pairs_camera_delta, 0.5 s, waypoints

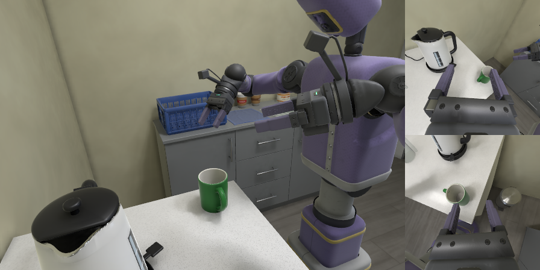R 20 -38 696, -47 85 -25, -69 -17 70, 50. L 109 -29 407, -87 19 45, 36 -39 85, 68. Camera 445, -7 -92 -39

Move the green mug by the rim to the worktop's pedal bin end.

R: position x=-1 y=+113 z=-37 rotation rx=+13.0 ry=+16.1 rz=-3.5 grip=-12 | L: position x=+0 y=+1 z=-1 rotation rx=+0.0 ry=+0.0 rz=+0.1
